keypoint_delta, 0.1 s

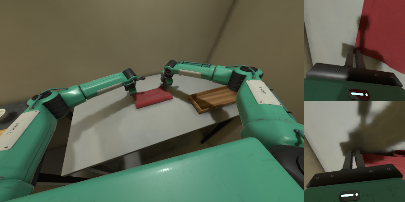R 103 564 643, -11 96 26, 33 28 -90, 12. L -151 562 547, -10 96 27, 33 29 -90, 8. Base. Head -13 50. Camera 584, 0 77 64, 100 0 0

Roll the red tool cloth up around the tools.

R496501508505506489508503480 L496501508509503479504505490
